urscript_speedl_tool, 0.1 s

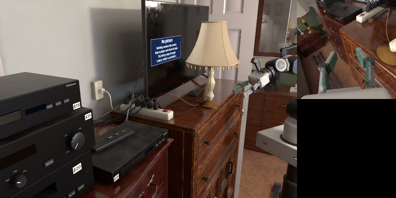R 432 343 1149, -82 44 -37, -41 0 91, 51. Base. Camera 1693, -1 30 95, 100 2 0

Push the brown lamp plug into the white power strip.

speedl(in_tool([0.000, 0.000, 0.000, 0.00, 0.00, 0.00]), a=5)
rq_move(151)
set_base([0.005, 0.009, -0.01])
